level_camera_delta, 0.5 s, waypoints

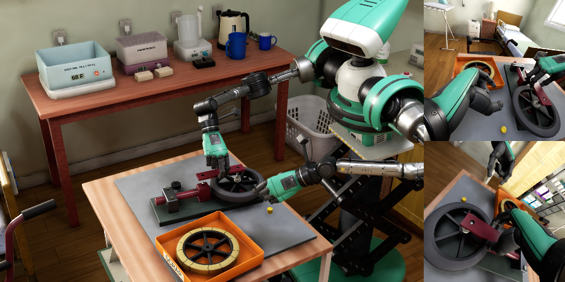R 13 922 1377, 1 100 -1, 30 -1 -95, 30, tips 15 23 125, 25 68 125, 5 69 125, -10 43 56, -22 42 51. L 140 888 1229, -42 67 61, 82 0 57, 24, tips 15 -20 124, 16 -74 125, 7 -44 74, -10 -40 66, -22 -39 60. Base. Camera 1053, -1 50 86, 100 2 0

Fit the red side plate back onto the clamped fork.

R500511500500500500486t503524493i498486496m500490497r500499500l501499501 L500500500499499499501t500500500m500500500r500501500l500500500 B500500500
